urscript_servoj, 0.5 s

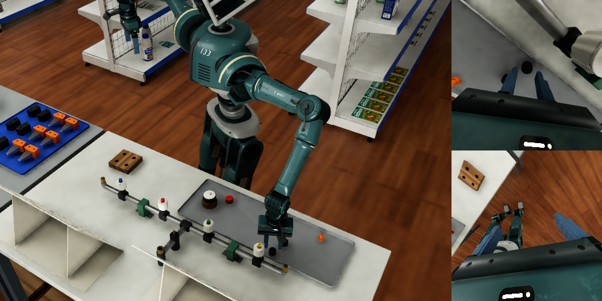R joints -11 113 37 128 -57 94 -131, 300 -297 1226, 0 0 -100, 0 -100 0, 110. L joints 61 110 -111 91 -77 42 -149, 138 637 885, -1 0 -100, 85 -53 -1, 36. Torso joints 501. Base. Camera 721 1441 2127, -34 -68 -65, -90 44 1
servoj([-0.1995, 1.9719, 0.6473, 2.2321, -0.9980, 1.6455, -2.2882]) # right
rq_move(0) # right
servoj([1.0601, 1.9282, -1.9408, 1.5918, -1.3426, 0.7323, -2.6057]) # left
rq_move(172) # left
set_torso([0.501])
set_base([0.000, 0.000, 0.0000])

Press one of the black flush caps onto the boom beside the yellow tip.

servoj([-0.1991, 1.9710, 0.6472, 2.2324, -0.9982, 1.6459, -2.2882]) # right
servoj([1.0582, 1.8561, -2.0202, 1.5346, -1.2985, 0.6517, -2.6245]) # left
